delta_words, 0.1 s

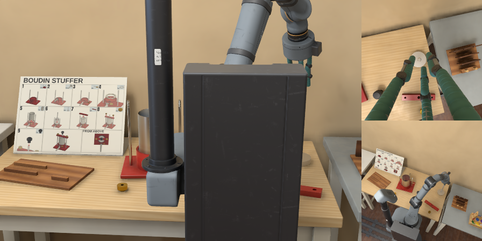R 404 441 1703, 20 90 38, 88 -33 33, 34. Base. Camera 723, 0 31 95, 100 1 0

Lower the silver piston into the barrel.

R down 1 away 1 tipaway 0 B500500500
